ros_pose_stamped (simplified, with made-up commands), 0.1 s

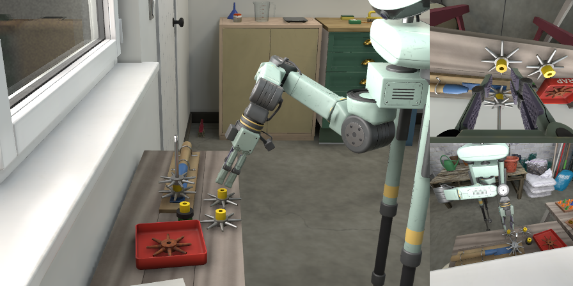R 616 134 79, 42 9 -90, -20 98 0, 36. Base. Camera 521 1411 644, 9 -93 -35, -100 -9 0
pose: {position: {x: 0.6160, y: 0.1343, z: 0.0787}, orientation: {x: -0.099, y: 0.970, z: 0.022, w: 0.220}}
gripper: {position: 0.0363}
base: {forward: 0.0000, left: 0.0000, turn_left: 0.000}

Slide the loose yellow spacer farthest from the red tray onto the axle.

pose: {position: {x: 0.6130, y: 0.1340, z: 0.0687}, orientation: {x: -0.093, y: 0.970, z: 0.021, w: 0.223}}
